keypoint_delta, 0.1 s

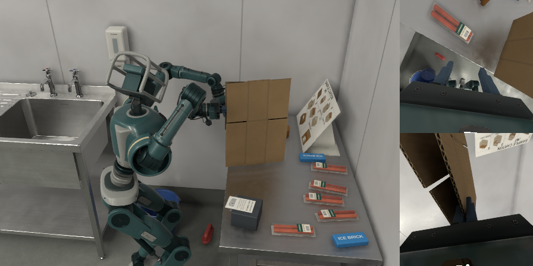R 149 840 1615, 100 -7 -5, 5 -1 100, 3. L 123 999 1835, 31 93 -21, 16 -27 -95, 60. Base. Camera 1174, -1 52 86, 100 2 0

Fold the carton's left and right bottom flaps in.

R492512528500500507499500498 L500500500 B500500500
